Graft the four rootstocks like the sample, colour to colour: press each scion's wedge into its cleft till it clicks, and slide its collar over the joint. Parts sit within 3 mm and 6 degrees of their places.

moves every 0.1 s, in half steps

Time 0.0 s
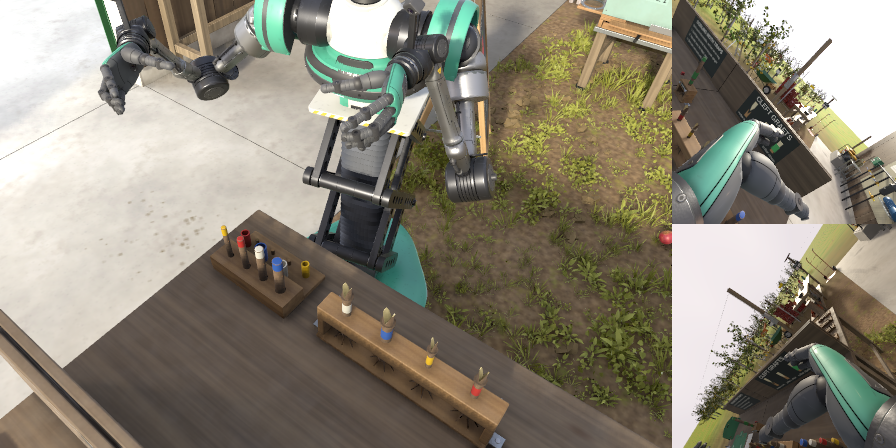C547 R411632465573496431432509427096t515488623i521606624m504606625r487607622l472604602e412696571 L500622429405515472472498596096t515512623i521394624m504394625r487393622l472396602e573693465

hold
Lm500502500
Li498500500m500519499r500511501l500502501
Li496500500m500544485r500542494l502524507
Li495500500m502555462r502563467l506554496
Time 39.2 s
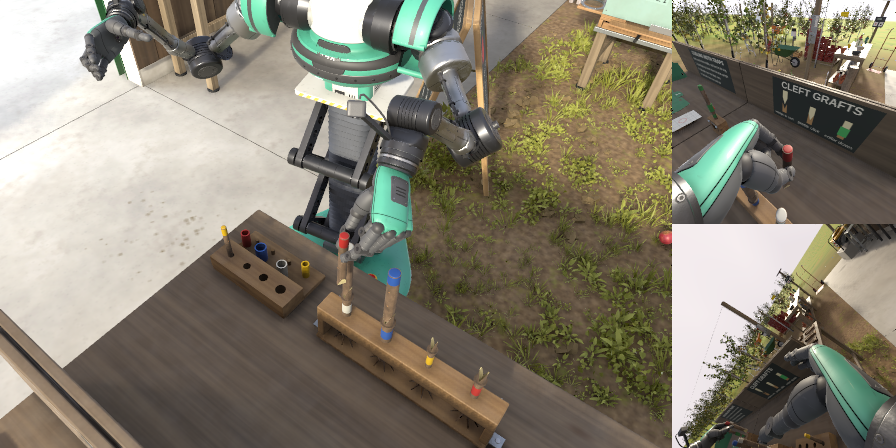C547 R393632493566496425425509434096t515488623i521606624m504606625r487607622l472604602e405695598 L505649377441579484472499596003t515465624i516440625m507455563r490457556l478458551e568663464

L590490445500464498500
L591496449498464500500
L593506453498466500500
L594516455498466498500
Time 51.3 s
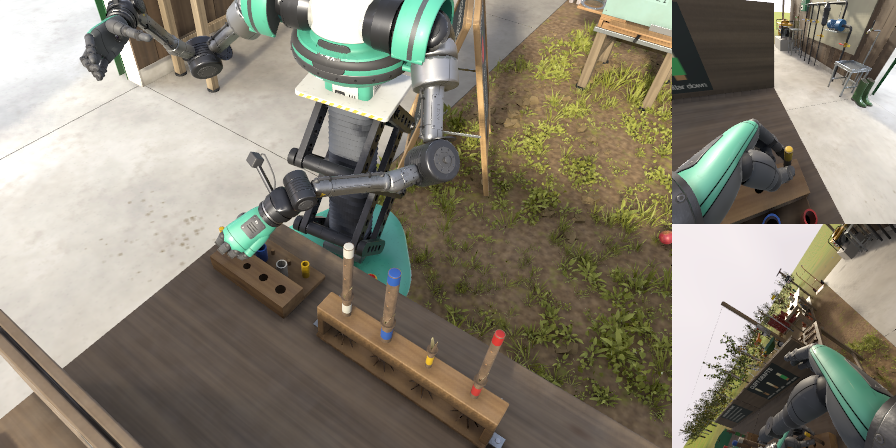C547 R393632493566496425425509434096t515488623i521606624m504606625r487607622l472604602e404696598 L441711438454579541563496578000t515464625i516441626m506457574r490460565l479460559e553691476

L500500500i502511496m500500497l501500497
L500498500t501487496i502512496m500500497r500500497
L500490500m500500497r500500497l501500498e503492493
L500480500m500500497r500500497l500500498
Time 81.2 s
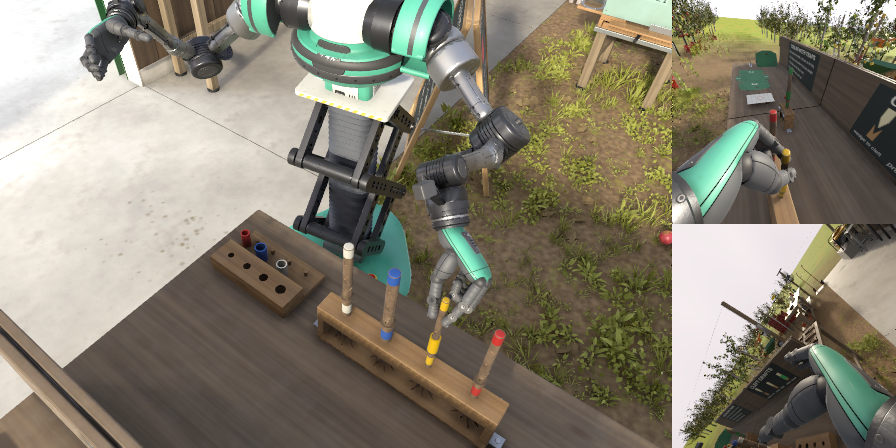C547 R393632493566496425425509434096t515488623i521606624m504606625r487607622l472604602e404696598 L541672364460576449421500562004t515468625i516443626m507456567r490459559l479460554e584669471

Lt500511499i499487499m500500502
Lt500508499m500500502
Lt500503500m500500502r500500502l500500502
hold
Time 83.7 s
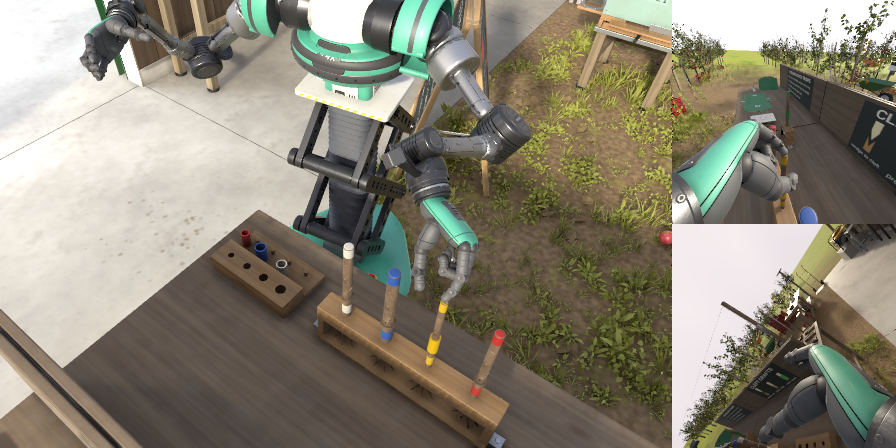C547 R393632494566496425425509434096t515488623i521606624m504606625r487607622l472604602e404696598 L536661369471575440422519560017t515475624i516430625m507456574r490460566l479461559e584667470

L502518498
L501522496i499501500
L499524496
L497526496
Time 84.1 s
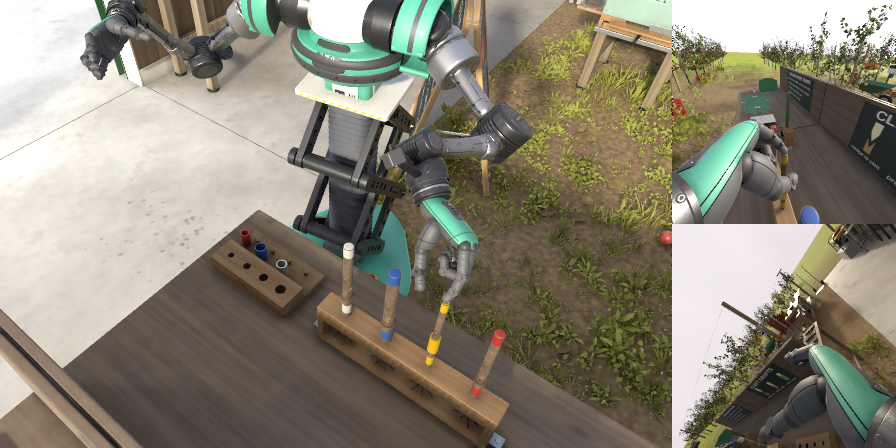C547 R393632494566496425425509434096t515488623i521606624m504606625r487607622l472604602e404696598 L537662369472574439422520560018t515475624i516429626m507456574r490460566l479461559e584667471

Li498503500
Li498505499
hold
Li498506499
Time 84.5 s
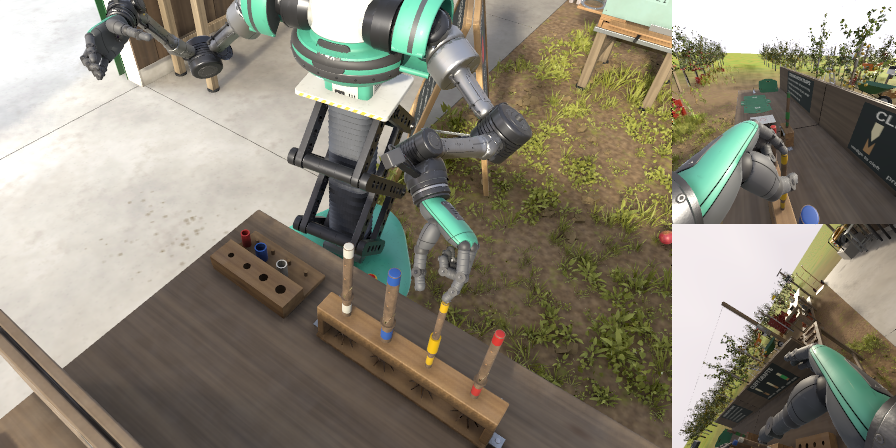C547 R393632494566496425425509434096t515488623i521606624m504606625r487607622l472604602e404696598 L537662369472573438422520560018t515475624i516429625m507456574r490460566l479461559e585668471

Li498506499
L499526494
L499528494i498505500
L499530494i498505500
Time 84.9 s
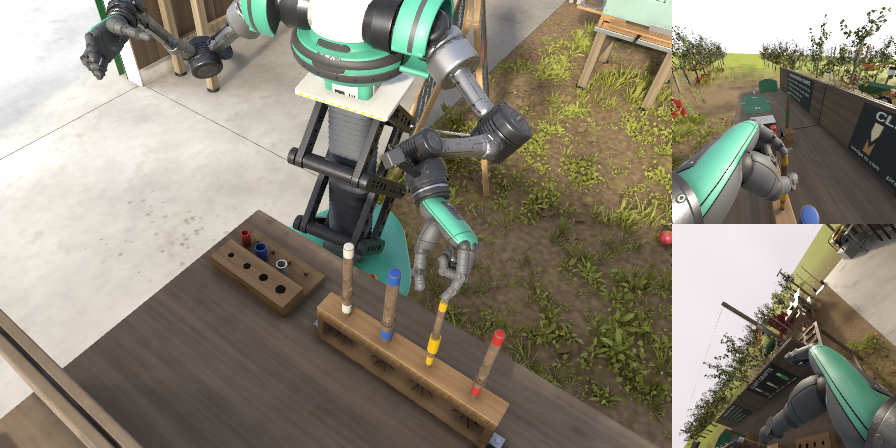C547 R393632494566496425425509434096t515488623i521606624m504606625r487607622l472604602e404696598 L537661370472573438422520560017t515475624i516431625m507456574r490460566l479461559e585668471

L497532494i497504500
hold
Li497505499
Li498506499
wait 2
L499516496t500505500i497500499
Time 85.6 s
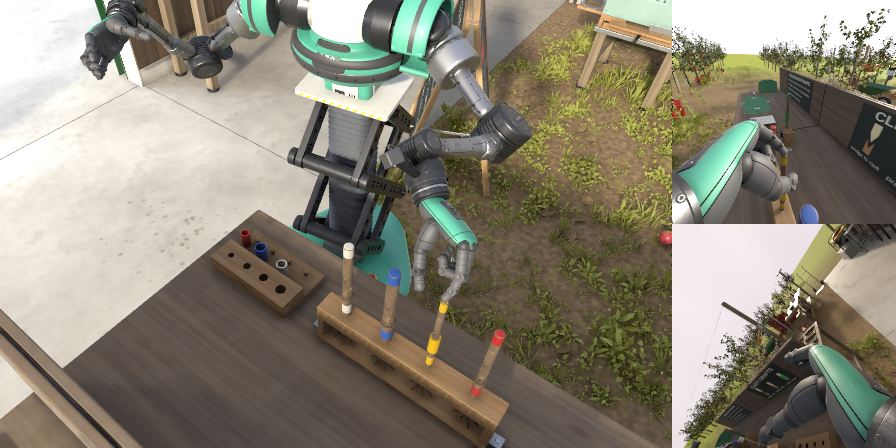C547 R393632494566496425425509434096t515488623i521606624m504606625r487607622l472604602e404696598 L536662370472573438422521560017t515476624i515430626m507456574r490460566l479461559e585668471

L502498500t500507500i497497499
L502478502i497496499
L504460509i498496499
L499458539i500496500
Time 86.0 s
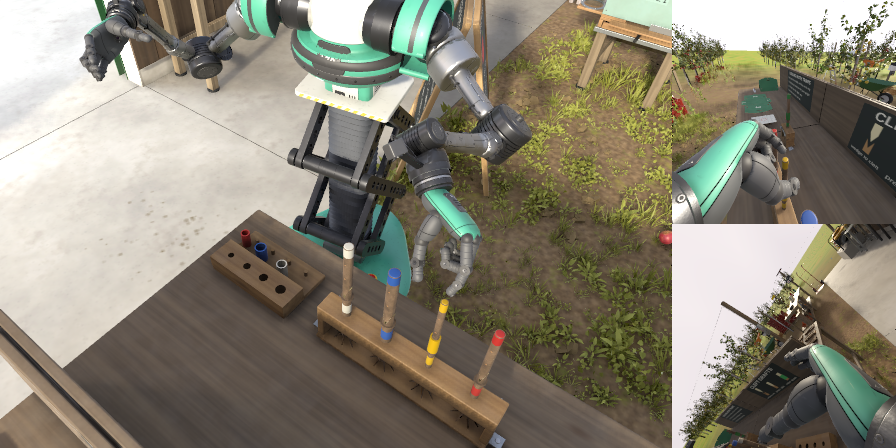C547 R393632493566496425425509434096t515488623i521606624m504606625r487607622l472604602e404696598 L537656371471575440422518560026t515482624i514426625m507456574r490460566l479461559e584666470

L494476568502502502500t500501500i501498500e531490513
L480512581504502501500
L465544577506502501500
L448568564507502503500
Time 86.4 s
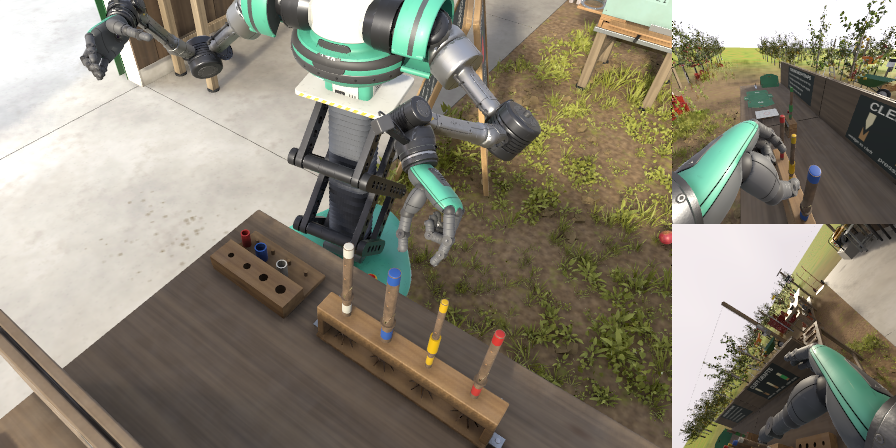C547 R393632494566496425425509434096t515488623i521606624m504606625r487607622l472604602e404696598 L533659385470576442423517561027t515483624i515424625m507456574r490460566l479461559e589667473

L440576553507504503500
L436580550509504503500
L435576548e478530502
L436574550506502501500
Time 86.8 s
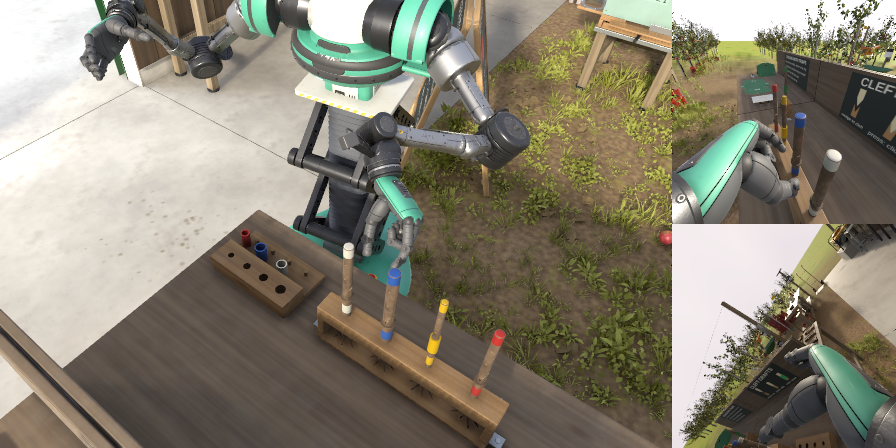C547 R393632493566496425425509434096t515488623i521606624m504606625r487607622l472604602e404696598 L518677397468578446424513564027t515483624i515424625m507456574r490460566l479461559e586674474

L434572552509504503500
L434570554509504503500
L433568557507504503500
L433564557507504503500e462534505
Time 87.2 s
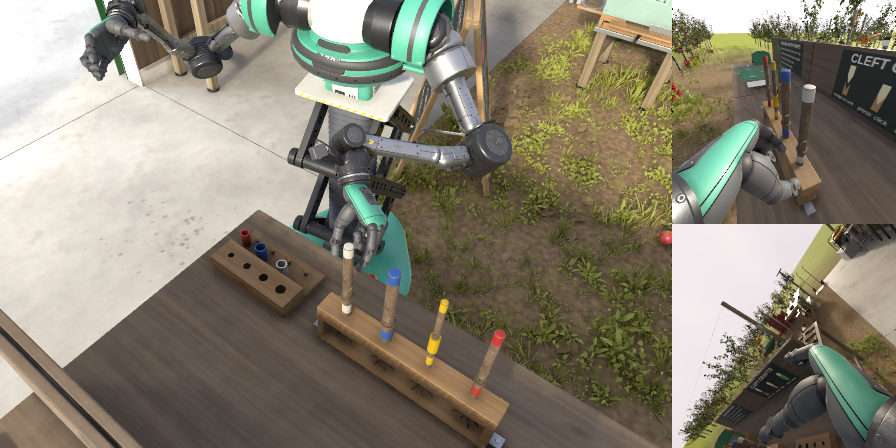C547 R393632493566496425425509434096t515488623i521606624m504606625r487607622l472604602e404695598 L503692409465580451425507566027t515483624i515424625m507456574r490460566l479461559e579682475

L433562559507502503500e460532505
L434560561507502503500e457532508
L434560562506504501500
L434560562506504501500
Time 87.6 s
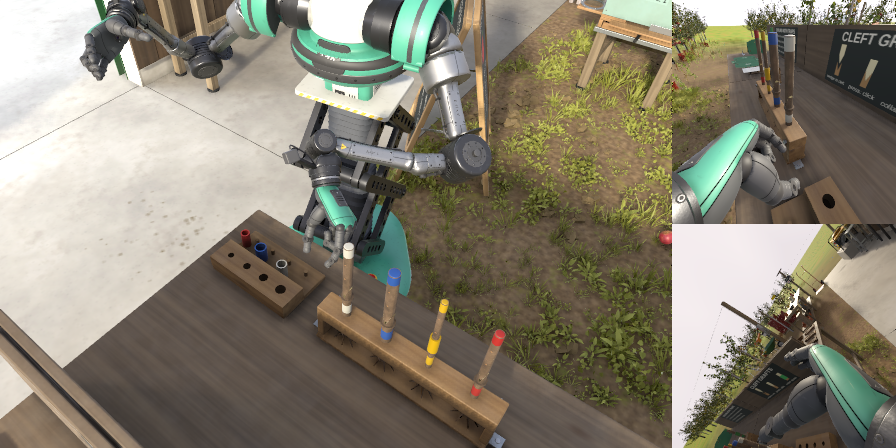C547 R393632493566496425425509434096t515488623i521606624m504606625r487607622l472604602e405695598 L489705422463581456427504568027t515483624i515424625m507456574r490460566l479461559e570689477

L436558560506502501500
L443550555505502503500
L449542546e463520511
L463532533502502502500
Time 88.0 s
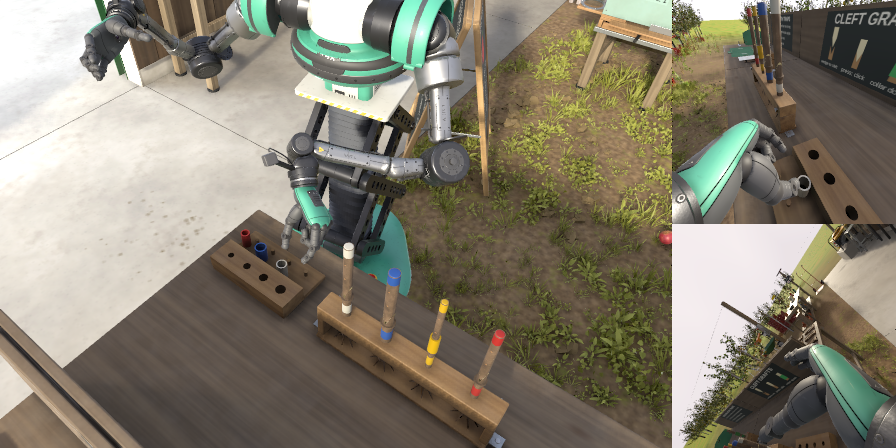C547 R393632493566496425425509434096t515488623i521606624m504606625r487607622l472604602e404696598 L477715433461582458428501569027t515483624i515424625m507456574r490460566l479461559e560695480

L475522519
L485514509
L492508503
hold
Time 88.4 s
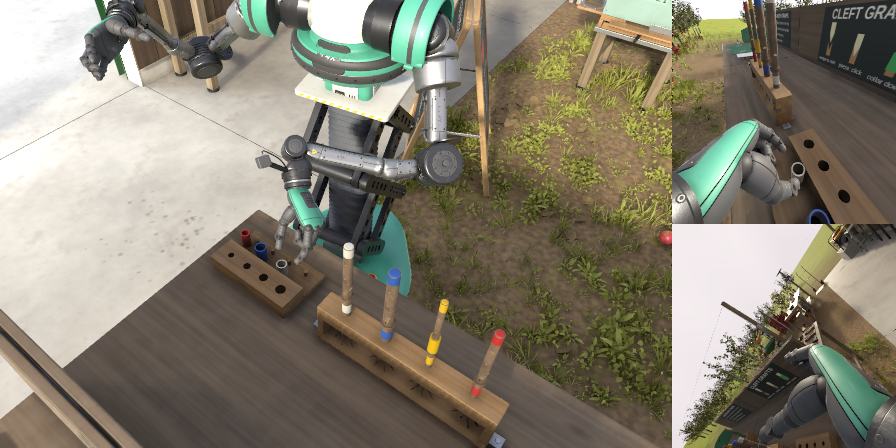C547 R393632493566496425425509434096t515488623i521606624m504606625r487607622l472604602e404696598 L474718434461582459428500569027t515483624i515424625m507456574r490460566l479461559e557697481

hold
L500500502
hold
L500500500
hold
L498500498t500497500i500502500
L490512492502500500500t500495500i500504500
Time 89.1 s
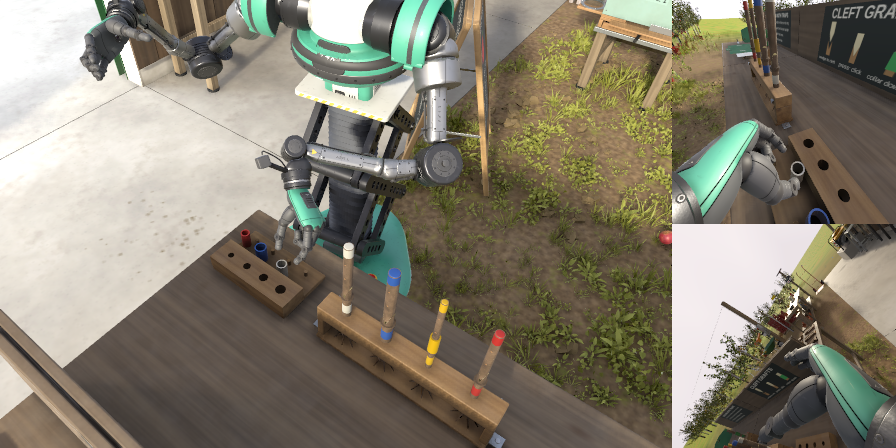C547 R393632493566496425425509434096t515488623i521606624m504606625r487607622l472604602e404696598 L474718434461582459428500569026t515481624i515425625m507456574r490460566l479461559e557697481

L481524485t500495500
L483528487t500496500i500504500
L490526492t500496500i500504500
L497520496t500496500i500504500
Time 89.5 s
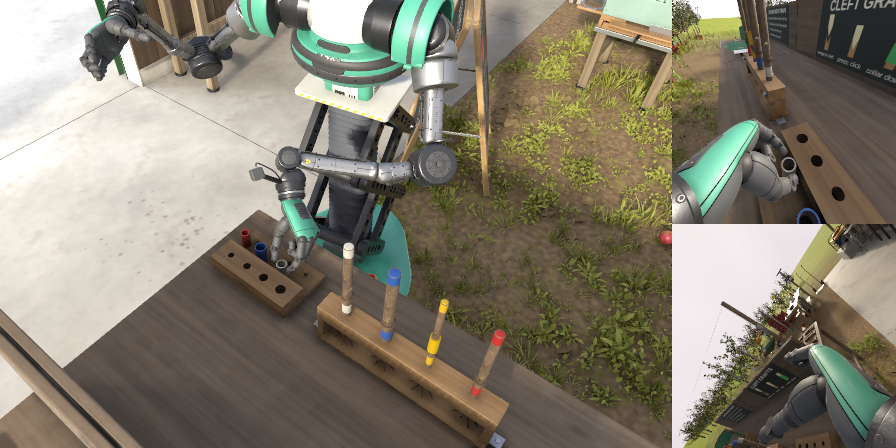C547 R393632493566496425425509434096t515488623i521606624m504606625r487607622l472604602e404696598 L471724432461583460428500569018t515476624i515430625m507456574r490460566l479461559e554698482

L500514500t500496500i500504500
Lt500496500i500504500
L500502500t500496500i500504500
Lt500496500i500504500
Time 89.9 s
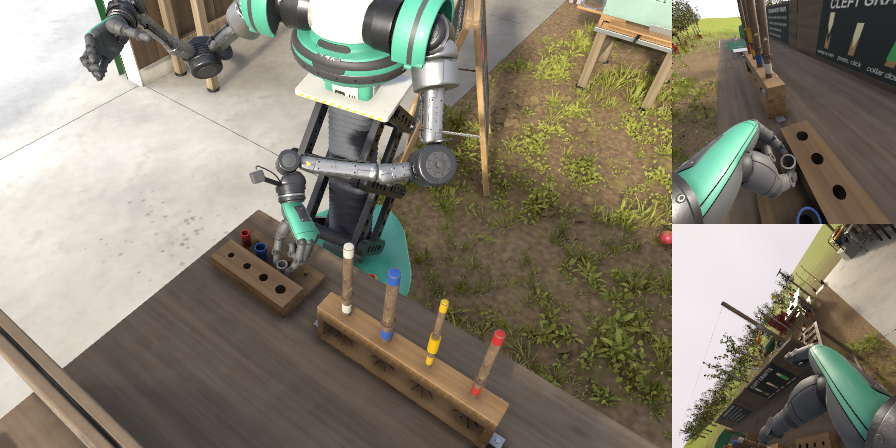C547 R393632493566496425425509434096t515488623i521606624m504606625r487607622l472604602e404696598 L471725432461583460428500569011t515472624i515434625m507456574r490460566l479461559e554698483

Lt500496500i500504500
Lt500498499i500503499
Lt500492498i501508498m500500498r500500498l500500499
Lt501487496i502512496m500500497r500500497l500500497
Lt501486496i502512496m500500497l501500497
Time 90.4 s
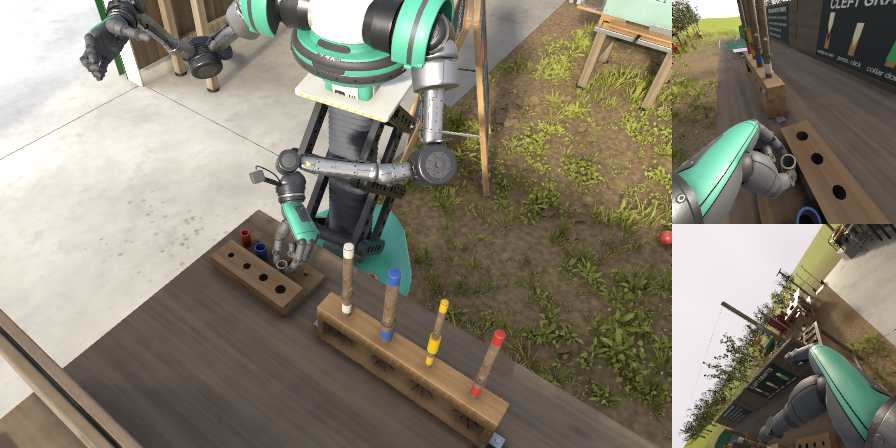C547 R393632493566496425425509434096t515488623i521606624m504606625r487607622l472604602e404696598 L471725432461583460428500569009t515470624i515436625m507456573r490460564l479461558e554698482

Lt501486496i502513496m500500497r500500497
L500490500m500500497r500500497l501499498
L500480500m500500497l500500498
L500468500m500500497r500500497l500500498
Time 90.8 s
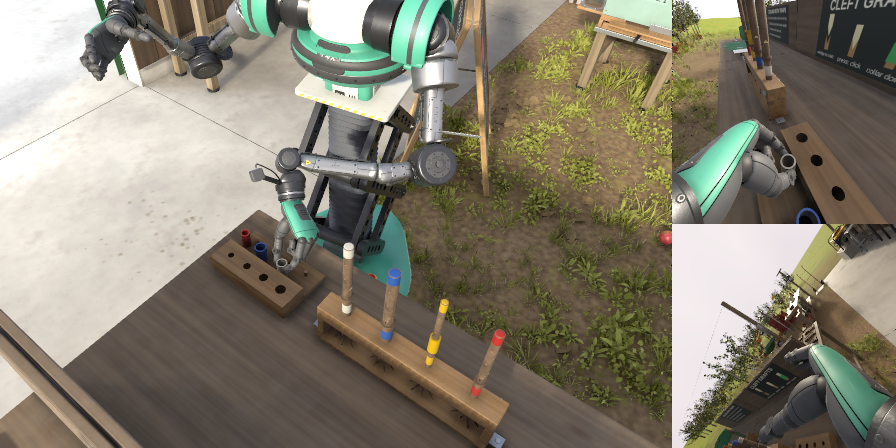C547 R393632493566496425425509434096t515488623i521606624m504606625r487607622l472604602e404696598 L471723432461583459428500569009t515470624i515436625m507456569r490460561l479460555e554698482

L502460498m500500497l500500498e500486486
L507448481m500500497r500499497l500499498
L513440461498500500500
L519432446498502502500t502486496m500500497l500499498
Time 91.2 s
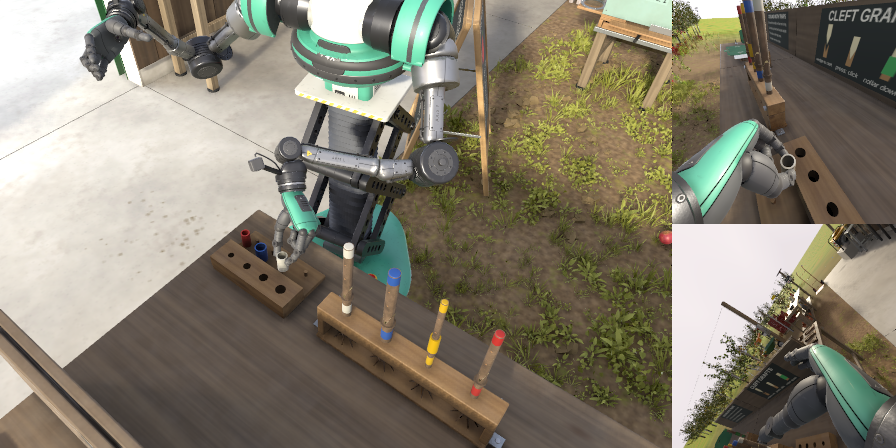C547 R393632494566496425425509434096t515488623i521606624m504606625r487607622l472604602e404696598 L472713428461582459428500569009t515470624i515436625m507456565r490459558l479460553e554694479

L523426435498502502500r499499499
L525420433496500503500e511462470
L523418435496500503500e509458470
L523416435496502503500m500499499r500499499l500499500
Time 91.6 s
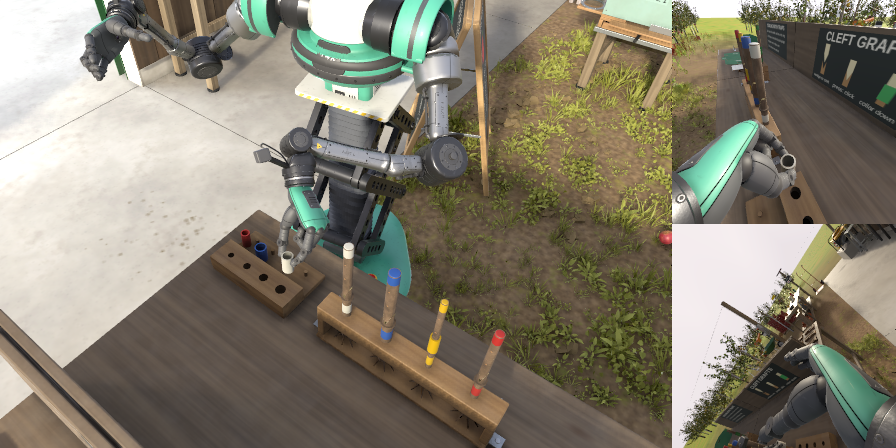C547 R393632493566496425425509434096t515488623i521606624m504606625r487607622l472604602e404696598 L477697414459581458428500570009t515470624i515436625m507456563r490458557l478459551e556687473

L524414439496502503500
L524412443496500503500
L525408447497500505500
L526406453497502505500e504456477
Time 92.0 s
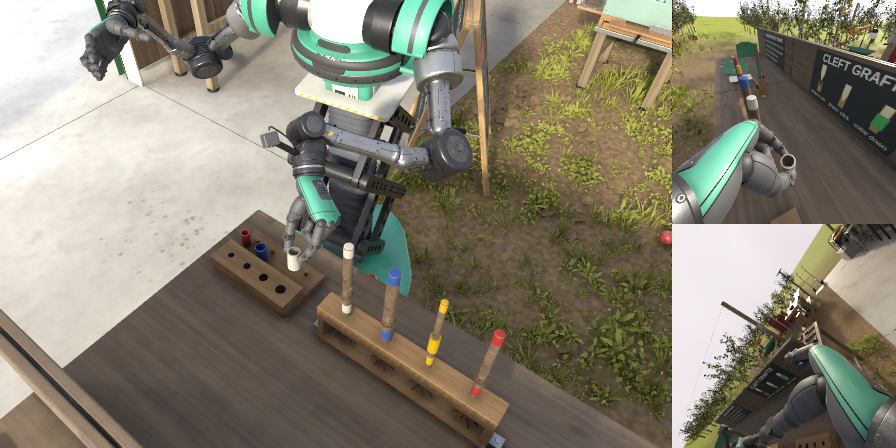C547 R393632493566496425425509434096t515488623i521606624m504606625r487607622l472604602e404696598 L482678402457579457429499570009t515470624i515436625m507455562r490458556l478458551e556679468

L529406458496502503500e506454479
L536406463494500503500e507454483
L539406471
L552412483496500503500
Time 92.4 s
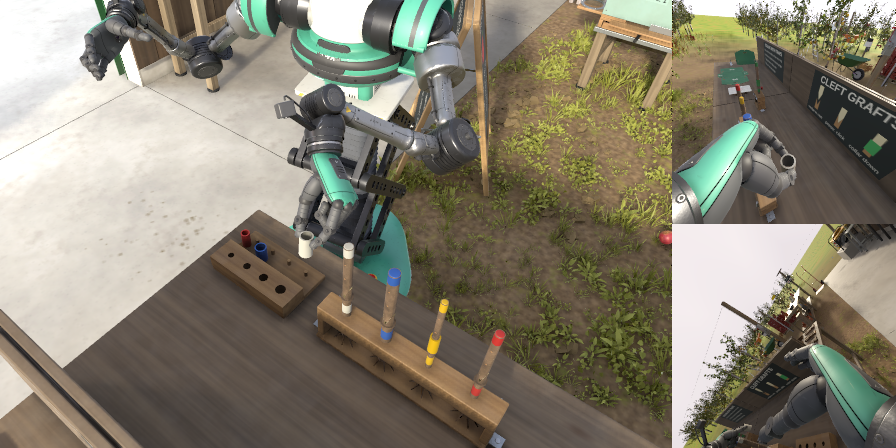C547 R393632493566496425425509434096t515488623i521606624m504606625r487607622l472604602e405695598 L489658394455577455430500571009t515470624i515436625m507455562r490458556l478458551e557669464

L563428491496502503500
L569460498
L563492503498500502500
L545514504
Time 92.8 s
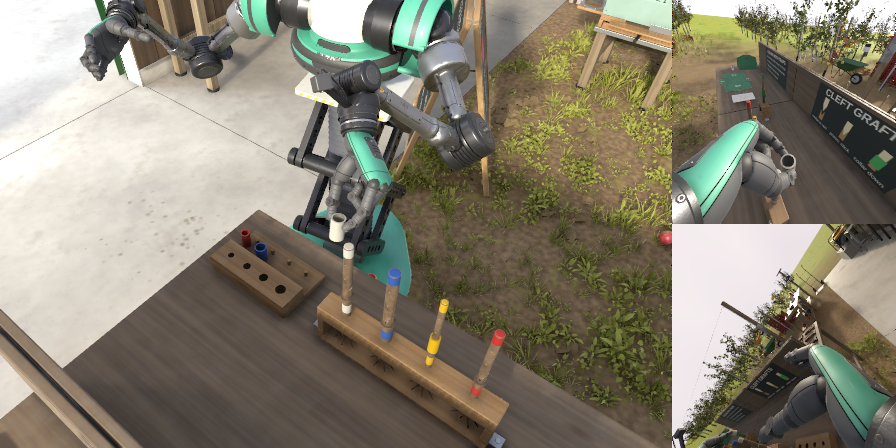C547 R393632493566496425425509434096t515488623i521606624m504606625r487607622l472604602e405695598 L502648393453575454430500572009t515470624i515436625m507455562r490458556l478458551e566667464

L527520501
L512514500
hold
hold
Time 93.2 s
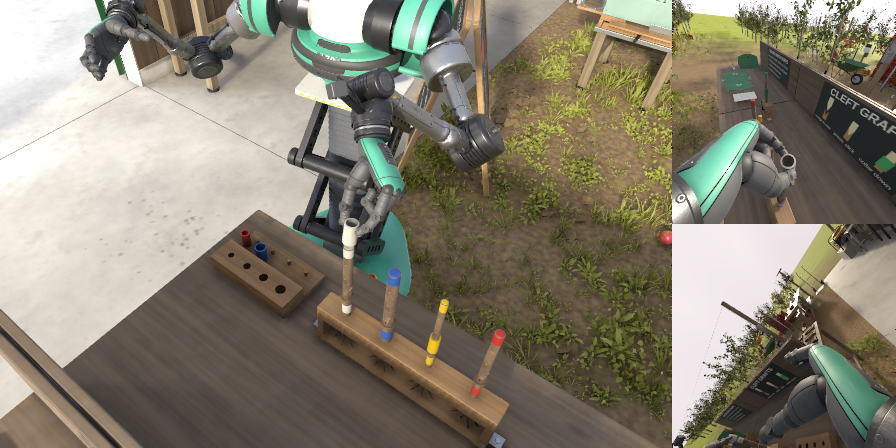C547 R393632493566496425425509434096t515488623i521606624m504606625r487607622l472604602e405695598 L506651393453575454430500572009t515470624i515436625m507455562r490458556l478458551e570669466

L500500502
hold
L500506502
L500510502
L500510502500500502500
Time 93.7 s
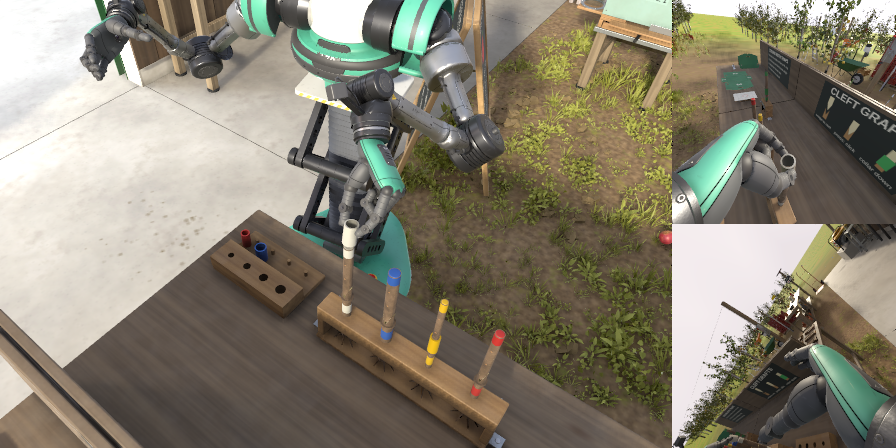C547 R393632493566496425425509434096t515488623i521606624m504606625r487607622l472604602e405695598 L506652394453575454430500572009t515470624i515436625m507455562r490458556l478458551e571670466

L501510504
L500510502
L500508500
L500506500
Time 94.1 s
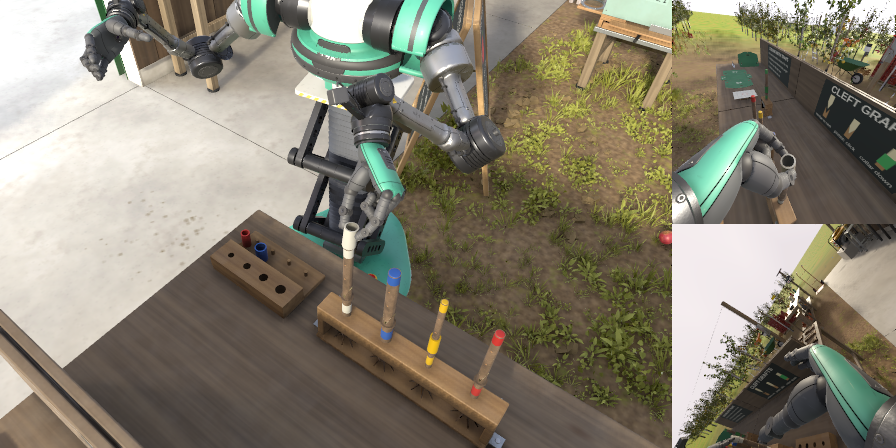C547 R393632493566496425425509434096t515488623i521606624m504606625r487607622l472604602e405695598 L506654394452575454430499571009t515470624i515436625m507455562r490458556l478458551e571671467

L500504500e508498501
L500502500
L498502498
L498502498504500497500
